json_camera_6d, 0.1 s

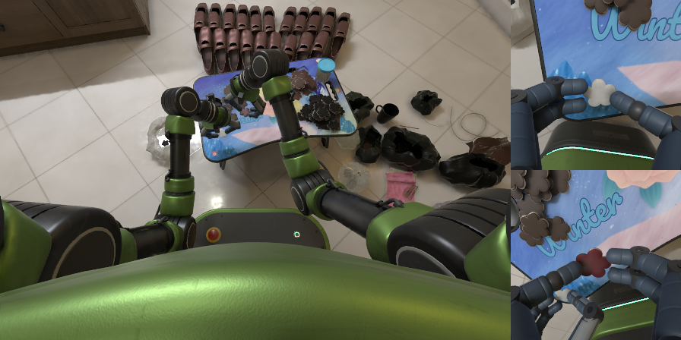R -32 -201 775, 0 36 93, 96 26 -10, 24, tips 0 -22 129, 12 19 131, -12 19 131. L -121 -130 785, -1 23 97, 99 -12 3, 22, tips 0 23 129, 12 -16 131, -12 -17 131. Camera 1000, 0 -36 -93
{"right": {"position": [-0.032, -0.201, 0.775], "rotation": [0.280, -0.895, 0.347, 0.960, 0.262, -0.097], "gripper": 0.024, "thumb": [0.000, -0.022, 0.129], "index": [0.012, 0.019, 0.131], "middle": [-0.012, 0.019, 0.131]}, "left": {"position": [-0.121, -0.130, 0.785], "rotation": [-0.126, -0.966, 0.224, 0.992, -0.121, 0.035], "gripper": 0.022, "thumb": [0.000, 0.023, 0.129], "index": [0.012, -0.016, 0.131], "middle": [-0.012, -0.017, 0.131]}}

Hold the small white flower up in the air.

{"right": {"position": [-0.016, -0.232, 0.739], "rotation": [0.305, -0.888, 0.345, 0.952, 0.286, -0.107], "gripper": 0.009, "thumb": [0.000, -0.018, 0.127], "index": [0.012, 0.016, 0.130], "middle": [-0.012, 0.016, 0.129]}, "left": {"position": [-0.129, -0.177, 0.796], "rotation": [-0.205, -0.978, 0.038, 0.978, -0.203, 0.052], "gripper": 0.007, "thumb": [0.000, 0.020, 0.127], "index": [0.012, -0.013, 0.129], "middle": [-0.012, -0.014, 0.129]}}
